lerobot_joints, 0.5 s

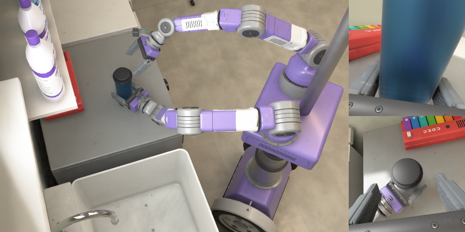R joints -44 64 -39 65 54 35 125, 645 149 1107, 48 46 -75, 69 -72 0, 94. L joints 28 77 17 80 142 52 -20, 702 180 918, 97 -22 -11, -22 -98 0, 76. Torso joints 308. Camera 58 1038 2525, 20 -45 -87, -90 -44 2
{"right_j1.pos": -44.0, "right_j2.pos": 64.2, "right_j3.pos": -39.4, "right_j4.pos": 64.9, "right_j5.pos": 54.0, "right_j6.pos": 34.8, "right_j7.pos": 125.1, "right_grip.pos": 100, "left_j1.pos": 28.2, "left_j2.pos": 77.1, "left_j3.pos": 17.1, "left_j4.pos": 80.4, "left_j5.pos": 142.3, "left_j6.pos": 51.7, "left_j7.pos": -19.8, "left_grip.pos": 81, "t1.pos": 308.0}

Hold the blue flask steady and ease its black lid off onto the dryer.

{"right_j1.pos": -42.7, "right_j2.pos": 67.9, "right_j3.pos": -39.3, "right_j4.pos": 60.3, "right_j5.pos": 54.1, "right_j6.pos": 35.0, "right_j7.pos": 127.0, "right_grip.pos": 100, "left_j1.pos": 28.2, "left_j2.pos": 77.1, "left_j3.pos": 17.1, "left_j4.pos": 80.4, "left_j5.pos": 142.3, "left_j6.pos": 51.6, "left_j7.pos": -19.8, "left_grip.pos": 70, "t1.pos": 307.9}
